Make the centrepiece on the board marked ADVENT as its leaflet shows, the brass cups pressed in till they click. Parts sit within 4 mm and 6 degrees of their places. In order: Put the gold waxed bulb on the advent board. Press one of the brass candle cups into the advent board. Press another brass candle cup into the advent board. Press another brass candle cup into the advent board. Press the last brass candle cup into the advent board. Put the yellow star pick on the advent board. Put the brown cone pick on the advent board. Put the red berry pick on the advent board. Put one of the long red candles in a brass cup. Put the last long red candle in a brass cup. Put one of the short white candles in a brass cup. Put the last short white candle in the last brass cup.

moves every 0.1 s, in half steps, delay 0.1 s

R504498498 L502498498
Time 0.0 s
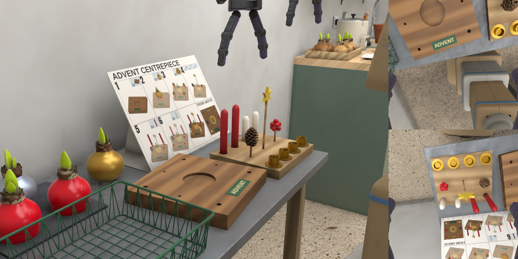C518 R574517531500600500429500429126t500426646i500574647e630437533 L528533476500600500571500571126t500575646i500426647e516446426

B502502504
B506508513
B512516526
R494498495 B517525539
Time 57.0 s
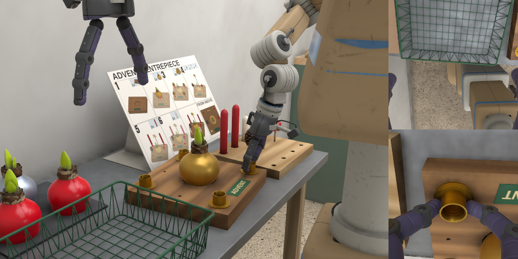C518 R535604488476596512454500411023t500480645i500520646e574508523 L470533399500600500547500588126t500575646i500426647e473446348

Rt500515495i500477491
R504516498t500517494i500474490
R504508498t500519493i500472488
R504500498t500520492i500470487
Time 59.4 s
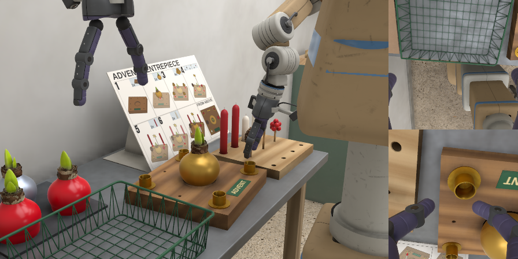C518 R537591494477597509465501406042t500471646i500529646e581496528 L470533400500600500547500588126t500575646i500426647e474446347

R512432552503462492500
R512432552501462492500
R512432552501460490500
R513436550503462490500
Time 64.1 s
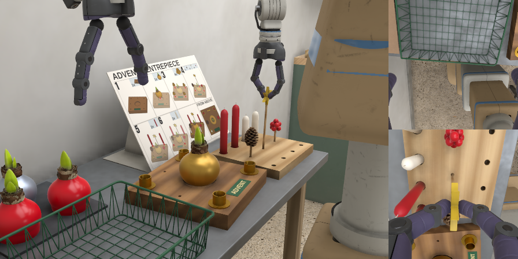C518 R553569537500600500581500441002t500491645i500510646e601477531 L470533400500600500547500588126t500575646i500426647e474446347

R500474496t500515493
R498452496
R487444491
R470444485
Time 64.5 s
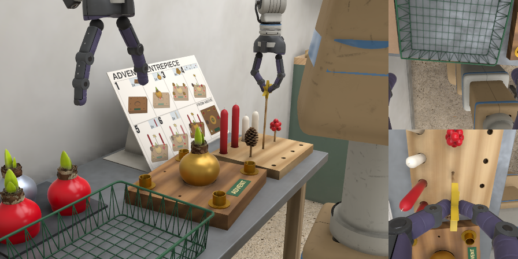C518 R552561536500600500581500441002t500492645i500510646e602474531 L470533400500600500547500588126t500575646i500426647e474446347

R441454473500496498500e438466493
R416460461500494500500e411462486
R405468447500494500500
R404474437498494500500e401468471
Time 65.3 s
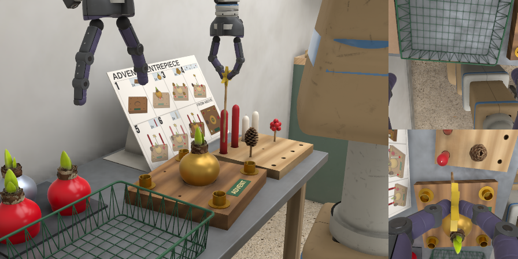C518 R517551514501600500585499448002t500492645i500510646e567462520 L470533400500600500547500588126t500575646i500426647e474446347

R412498424500494502500
R409500428
R405500427500496502500
R407500431500494502500
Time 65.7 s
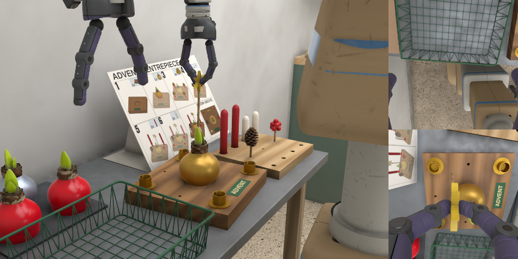C518 R498551499501600500587499451002t500492645i500510646e549464506 L470533400500600500547500588126t500575646i500426647e474446347

R416504442
R427506452502496502500
R449508466
R472506479
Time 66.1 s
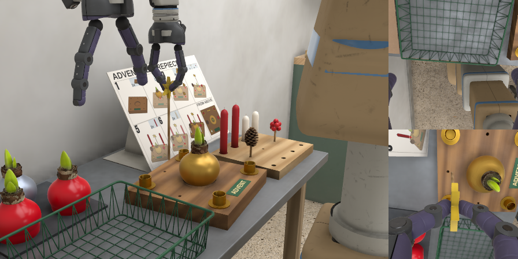C518 R482553488501600500588499453002t500492645i500510646e535468488 L470534399500600500547500588126t500575646i500426647e474446347

R489504491500500502500
hold
hold
hold
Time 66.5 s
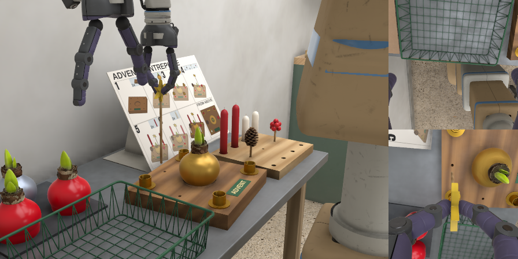C518 R480554487501600500589499454002t500492645i500510646e534470485 L470533399500600500547500588126t500575646i500426647e474446347

hold
hold
R506498501
R510498503
hold
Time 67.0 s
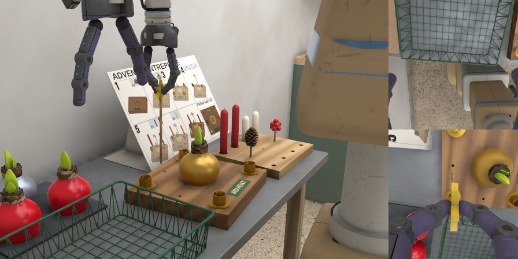C518 R481554488501600500589499453002t500492645i500510646e534470486 L470533399500600500547500588126t500575646i500426647e474446347

hold
hold
hold
R508506505500500498500
R507512511502500496500
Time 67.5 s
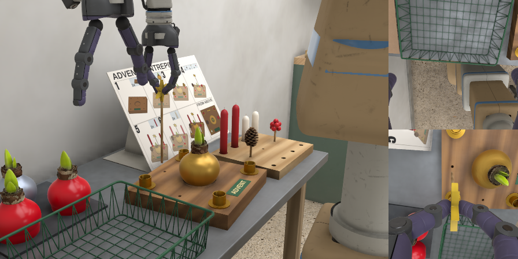C518 R481554488501600500588499453002t500492645i500510646e534470486 L470533399500600500547500588126t500575646i500426647e474446347

R507520511502500496500
R506526505
R506524501
R506518501
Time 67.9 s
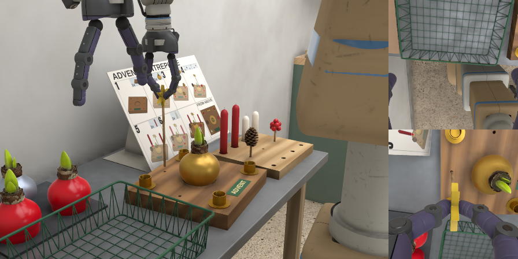C518 R481559490503600501588497453002t500492645i500510646e533474485 L470534399500600500547500588126t500575646i500426647e474446347

R504512500
R504508498
R506504499
hold
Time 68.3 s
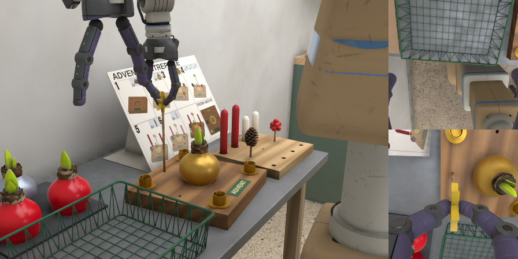C518 R481562490503600501588498453002t500492645i500510646e532476485 L470533399500600500547500588126t500575646i500426647e474446347

R506498499
hold
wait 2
R506506499
R506516499
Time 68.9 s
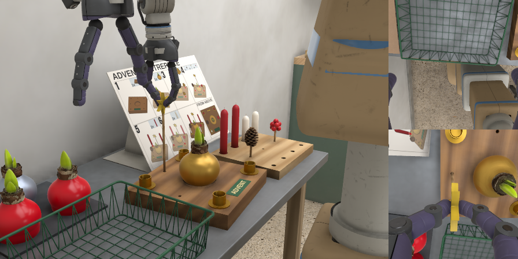C518 R481562490503600501588498453002t500492645i500510646e533476485 L470533399500600500547500588126t500575646i500426647e474446347

R506520499
R506518499
R506514501
R504508500
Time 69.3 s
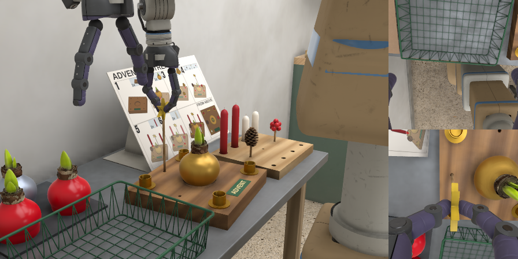C518 R481567490503600501588498453002t500492645i500510646e532479485 L470533399500600500547500588126t500575646i500426647e474446347

R504504498
R506500499
hold
hold
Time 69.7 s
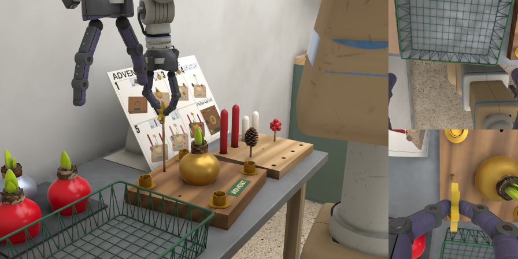C518 R481568490503600501588498453002t500492645i500510646e532479484 L470533399500600500547500588126t500575646i500426647e474446347

Rt500511495i500482492
R506500499t500504499i500494498
Rt500499500i500501500
Rt500497500i500503500
Rt500495500i500505500
R506496501500502500500t500481500i500517500
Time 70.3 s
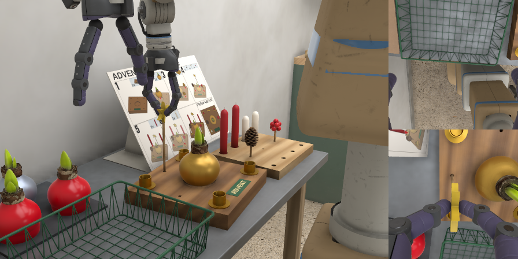C518 R481568490503600501588498453007t500489646i500513646e532480484 L470533399500600500547500588126t500575646i500426647e474446347

R511488505500508500500t500474500i500524500
R515482512500514502500
R518482516502524504500t500490500i500511500
R518488516501532506500
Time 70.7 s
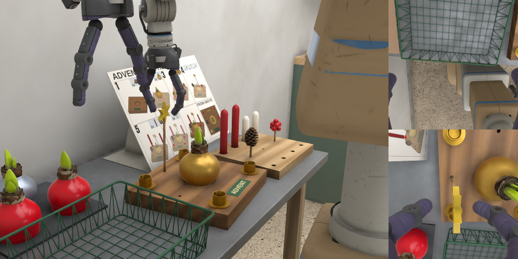C518 R482566492502600501585499447054t500464646i500535647e534477489 L470533399500600500547500588126t500575646i500426647e474446347

R519492514499536506500
R519492514499538506500
R519492514501538506500
R521492512501538506500
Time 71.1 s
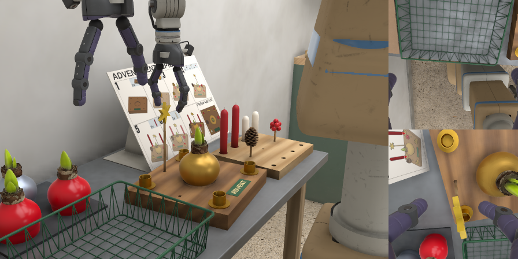C518 R485565495498600501568503427057t500462646i500537647e539477498 L470533400500600500547500588126t500575646i500426647e474446347

R521494512499538506500
R521496514499538506500
R521496514499536506500
R521498512499536506500e518492520
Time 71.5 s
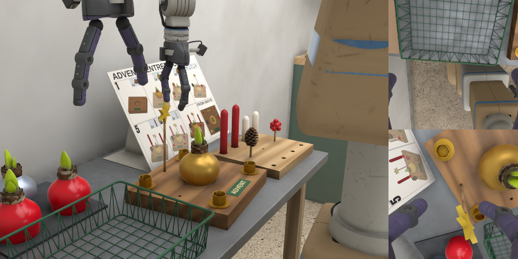C518 R489564498494600503545505411057t500462646i500537647e544477505 L470533399500600500547500588126t500575646i500426647e474446347

R523500511502538504500e516486516
R523498509502538504500
R523500509499538506500
R525502509499538506500
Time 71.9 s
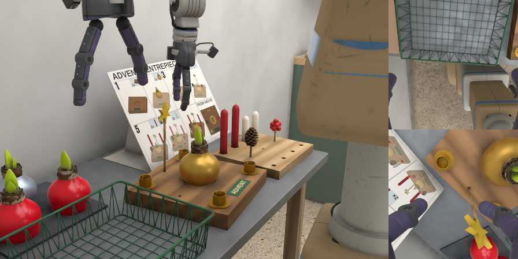C518 R493564501491599506518507402057t500462646i500537647e549476510 L470533399500600500547500588126t500575646i500426647e474446347

R527506509501536506500
R529506507501538506500
R533508510501538506500
R535508510499538506500
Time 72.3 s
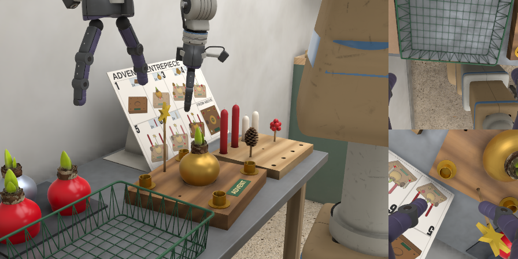C518 R498566503488599509491508401057t500462646i500537647e554478515 L470533400500600500547500588126t500575646i500426647e474446347

R539510510499538506500
R543512513501538506500
R547514515501536506500
R551516516500536504500e530504519
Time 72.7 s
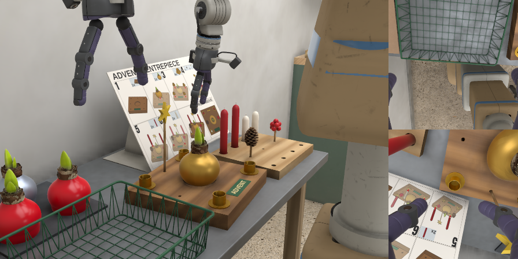C518 R506569506486598513464507407057t500462646i500537647e561481520 L470533400500600500547500588126t500575646i500426647e474446347

R557518516500538504500e530494517
R560518519501538506500
R564520521501538506500
R562520521501538506500
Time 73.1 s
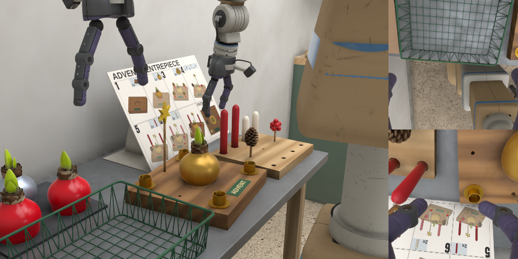C518 R518573511486598517440505420057t500462646i500537647e569482524 L470533400500600500547500588126t500575646i500426647e474447347

R562522521502538504500
R560520519500536504500
R558520519499538506500
R555518516501536506500
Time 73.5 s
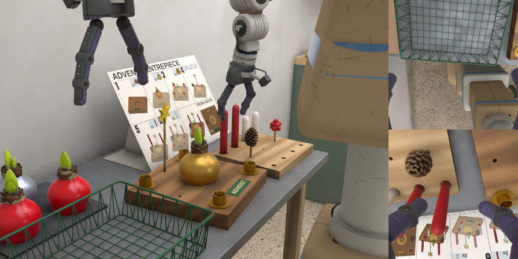C518 R530578516488597520420502440057t500462646i500537647e578485528 L470533400500600500547500588126t500575646i500426647e474447347

R547518515502532504500
R539516512502526504500
R529514507
R524512505500506500500
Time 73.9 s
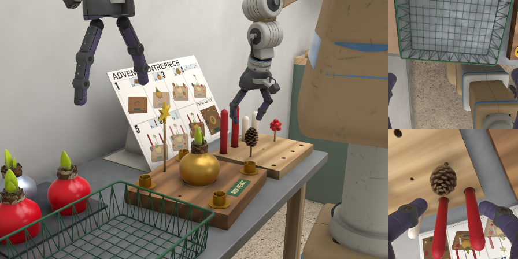C518 R539582519489597524409500458057t500462646i500537647e585488530 L470533400500600500547500588126t500575646i500426647e474447347

R514506502
hold
hold
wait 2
R498496498
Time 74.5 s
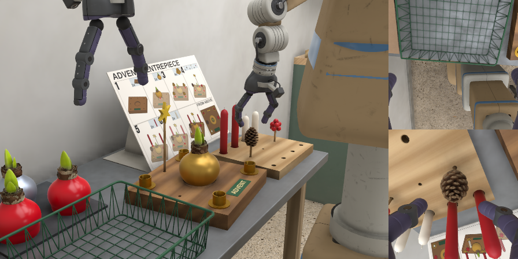C518 R542584520489597524409500459057t500462646i500537647e586489530 L470533400500600500547500588126t500575646i500426647e474447347

R496496496
R496496496
hold
hold
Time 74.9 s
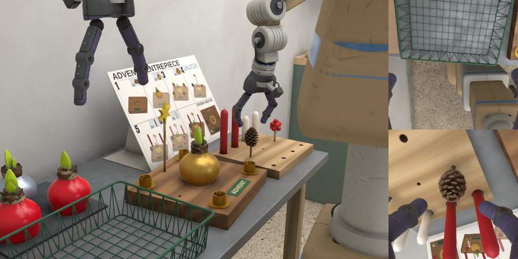C518 R541584520489597524409500459057t500462646i500537647e585489530 L470533400500600500547500588126t500575646i500426647e474447347

hold
R502512498t500505500i500495500
R500526498
R500538498t500505500i500495500e489520495
R502540498t500505500i500495500e490516497
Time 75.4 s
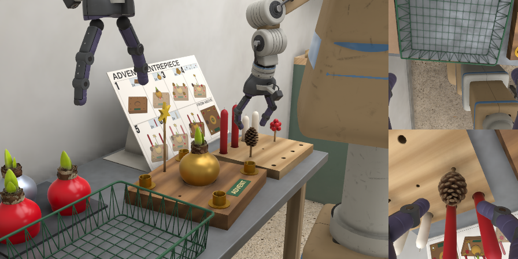C518 R541588520490597523409500460049t500467646i500533647e584492529 L470533400500600500547500588126t500575646i500426647e474447347

R502534496t500505500i500495500
R502524496t500505500i500495500
Rt500505500i500495500
R502502498t500505500i500495500
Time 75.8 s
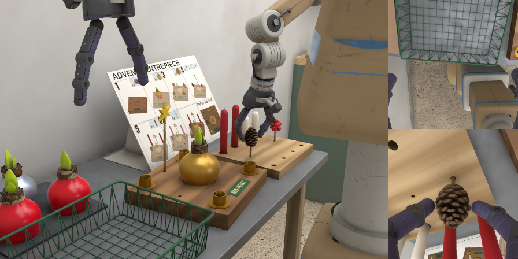C518 R541595520490597524409500459038t500472646i500528647e583494529 L470533400500600500547500588126t500575646i500426647e474446347

Rt500503499i500495499
Rt500509497i500486496
Rt500515495i500477492
Rt500517494i500475491
